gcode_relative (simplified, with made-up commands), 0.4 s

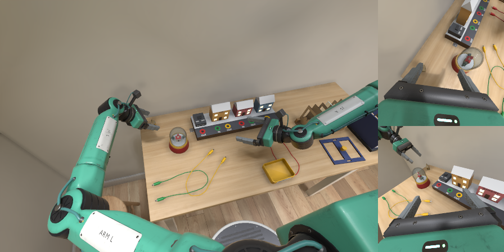R 528 -16 165, 66 63 -42, 69 -72 0, 110. L 697 361 137, 21 -61 -77, -95 -32 0, 92. Base. Camera 135 318 817, 58 -14 -81, -25 -97 -1

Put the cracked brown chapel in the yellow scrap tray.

T1 G91 G1 X-14.0 Y-85.0 Z28.0 A-0.5 B0.5 C3.8 S110.0
T2 G91 G1 X27.2 Y35.9 Z-47.7 A-12.7 B-4.2 C8.4 S92.0
